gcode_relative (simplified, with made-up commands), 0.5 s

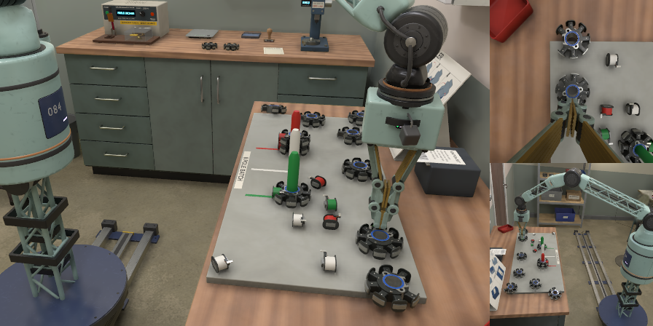R 989 -357 915, 0 0 -100, -99 13 0, 0. Base. Camera 809 -1069 1384, -11 88 -46, 99 13 1

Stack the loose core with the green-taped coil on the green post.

G91 G1 X-4.0 Y-31.2 Z3.4 A0.0 B0.2 C-0.1 S57.4
M100 (base) 0.0 0.3 0.1
